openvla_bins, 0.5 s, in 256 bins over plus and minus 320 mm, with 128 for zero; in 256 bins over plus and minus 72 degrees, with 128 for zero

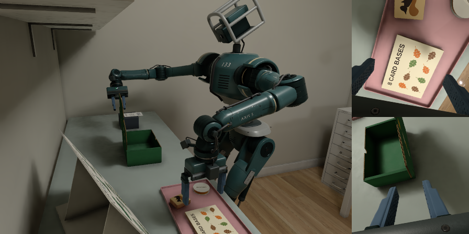R -299 -51 1297, 21 88 -42, -96 11 -26, 40. L 82 228 718, -1 95 32, 89 -13 43, 110. Base. Camera 532, 2 -95 -30

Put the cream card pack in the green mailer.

128 128 128 128 128 128 92 134 131 123 127 134 130 255 128 128 128
